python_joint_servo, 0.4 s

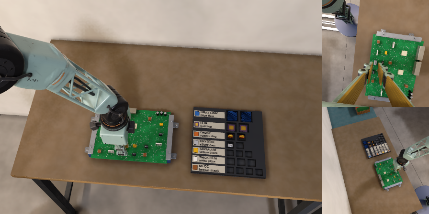R joints 46 32 125 -2 21 46, 450 -446 949, 0 -2 -100, 100 -1 0, 21. Torso joints 153. Base. Camera -82 -637 2223, 49 4 -87, 7 -100 -1
arm.servo_j([0.809, 0.566, 2.186, -0.031, 0.372, 0.800])
arm.gripper.move(0.021)
torso.move(0.153)
base.move(0.000, 0.000, 0.000)

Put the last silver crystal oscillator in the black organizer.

arm.servo_j([0.809, 0.582, 2.186, -0.005, 0.374, 0.777])
